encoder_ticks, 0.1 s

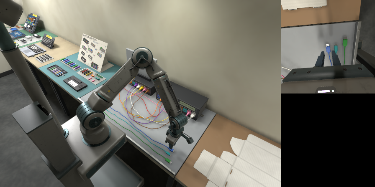R joints 14 49 -51 118 59 43 -13, 316 -355 56, -1 0 -100, -100 1 1, 24. Torso joints 542. Base. Camera -180 -532 890, 58 49 -66, 64 -77 -1
2209,2609,1471,3394,2717,2536,1905,24,542,0,0,2048

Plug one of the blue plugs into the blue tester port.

2224,2620,1496,3394,2731,2517,1870,24,542,0,0,2048
